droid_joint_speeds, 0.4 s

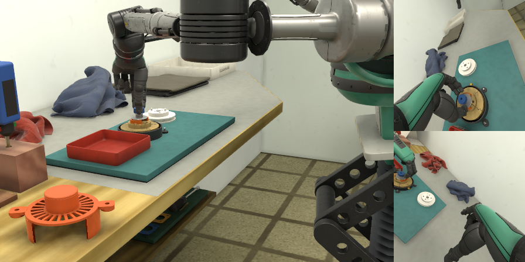R joints 50 77 -15 132 -106 91 -136, 429 -279 207, 0 0 -100, 100 0 0, 72, tips 15 -12 123, 16 105 124, 6 44 74, -10 40 67, -22 39 60. L joints 100 34 -92 86 103 -54 -21, 560 22 89, 0 1 -100, -37 93 1, 32, tips 15 -23 124, 24 -70 125, 7 -71 126, -10 -40 66, -22 -40 58. Torso joints 228. Base. Camera 170 1009 339, 24 -93 -28, -97 -24 -2

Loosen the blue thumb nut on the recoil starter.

[0.00, 0.01, 0.01, 0.00, 0.00, 0.00, 0.00, 0.25, 0.000, 0.000, 0.000, 0.000, 0.000, 0.000, 0.000, 0.000, 0.000, 0.000, 0.000, 0.000, 0.000, 0.000, 0.000, -0.19, -0.77, 0.40, -1.38, 0.53, -1.42, -2.39, 0.67, 0.000, 0.000, 0.000, 0.000, 0.000, 0.000, 0.000, 0.000, 0.000, 0.000, 0.000, 0.000, 0.001, 0.003, 0.003, 0.000, 0.000, 0.000, 0.000]
